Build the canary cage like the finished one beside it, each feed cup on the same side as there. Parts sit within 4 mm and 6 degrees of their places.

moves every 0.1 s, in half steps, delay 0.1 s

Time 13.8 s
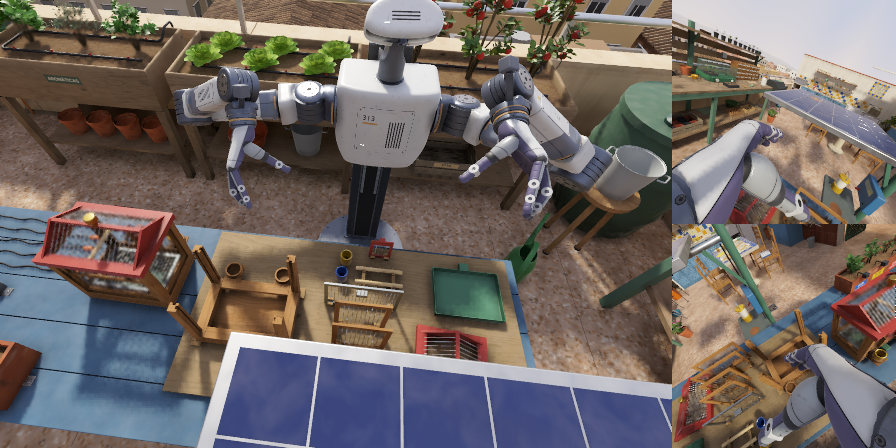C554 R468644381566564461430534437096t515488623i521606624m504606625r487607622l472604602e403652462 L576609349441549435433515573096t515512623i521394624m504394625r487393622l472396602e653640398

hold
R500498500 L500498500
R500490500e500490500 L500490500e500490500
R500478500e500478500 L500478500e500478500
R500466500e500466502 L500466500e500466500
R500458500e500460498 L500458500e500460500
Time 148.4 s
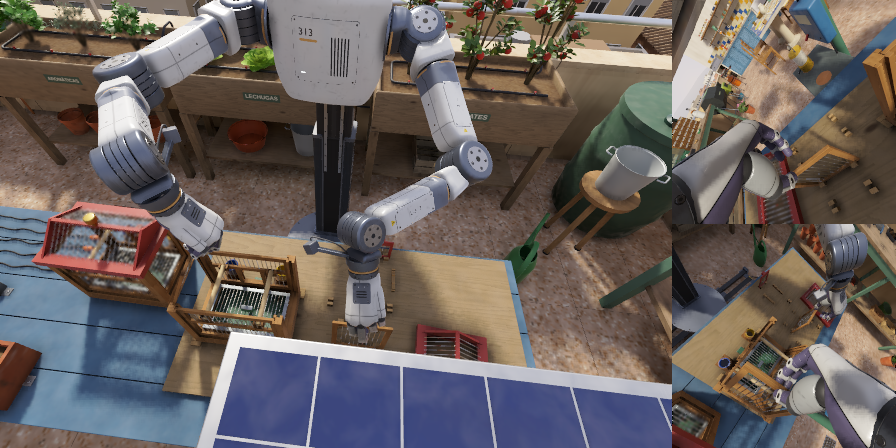C554 R440640339459591501591541494001t515539624i523555625m506555626r490543556l478542551e402601407 L523681316521598500510498599023t515472625i523434626m506434626r490460566l479461559e581637393

R478492502498500484500
R466490501498502478500
R462490501499502474500
R462494501499502474500
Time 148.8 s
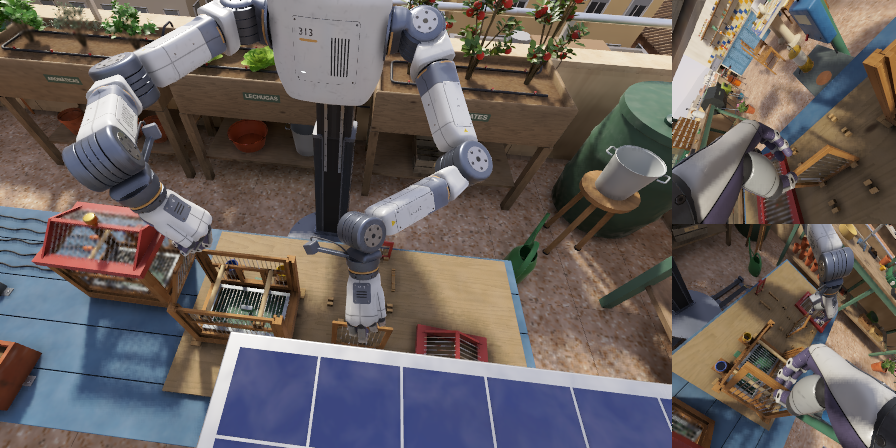C554 R435639339472596500596528493001t515539624i523555625m506555626r490543556l478542551e397603411 L523681316521598500510498599023t515472625i523434626m506434626r490460566l479461559e581637393

R462496501498502476500
R462500501498502478500e474508523
R462502503498502478500
R466504501498502480500
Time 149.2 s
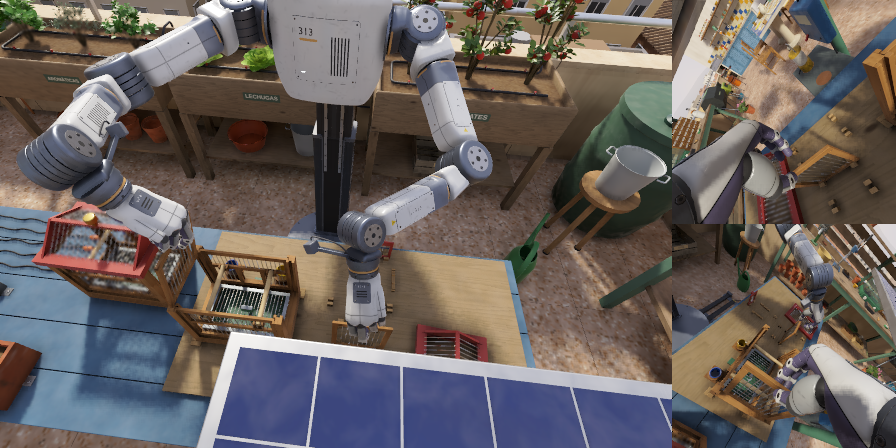C554 R429638340489599499599511492001t515539624i523555625m506554625r490543556l478542551e392604415 L523680317520598500510498599023t515472625i523434626m506434626r490460566l479461559e581637393

R474508499498502484500
R484508498
hold
R498508496502500500500t500515495i499491497
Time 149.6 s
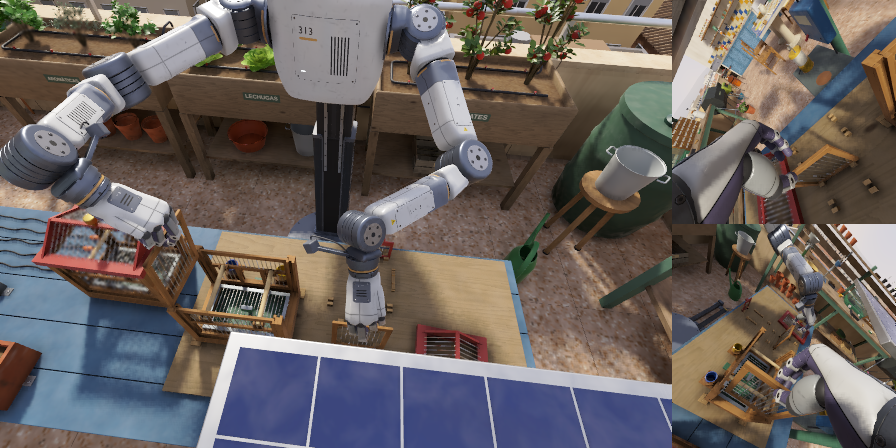C554 R425638340496600498600504491001t516539624i523555625m506554625r490543556l478542551e390606417 L523680317521598500510498599023t515472625i523434626m506434626r490460566l479461559e581637393

hold
hold
hold
R500504496
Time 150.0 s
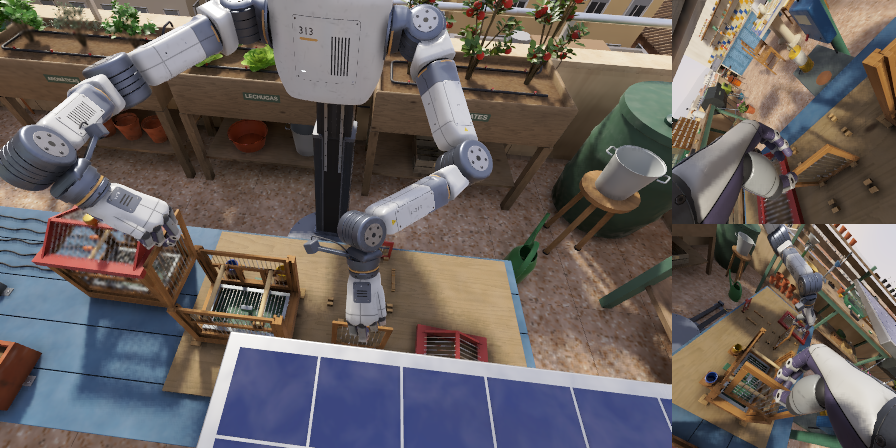C554 R425637340496600499600503491001t515539625i523555626m506554625r490543556l478542551e390606417 L523680317521598500510498599023t515472625i523434626m506434626r490460566l479461559e581637393

R500498496
R504488496502500502500
R508478496502500506500
R524480498502500516500
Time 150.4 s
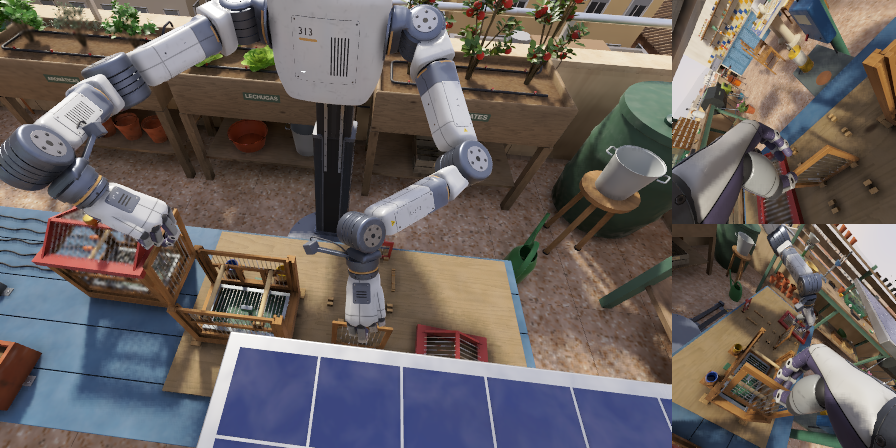C554 R426635339495600500599505491001t515538625i523554625m506555626r490543556l478542551e391605416 L523681316521598500510498599023t515472625i523434626m506434626r490460566l479461559e581637393

R536492501501500526500
R548502499501498534500
R550504497501498534500
R546506497503500532500
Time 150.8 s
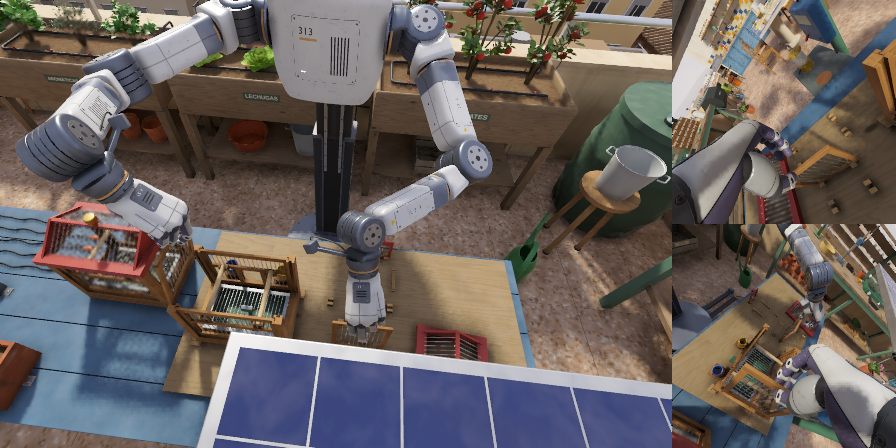C554 R433635339474597500596525492001t515538625i523554625m506555626r490543556l478542551e396601411 L523681317521598500510498599023t515472625i523434626m506434626r490460566l479461559e581637393

R538506497503500528500
R528504499502500520500
R516502500500500512500
R506502502
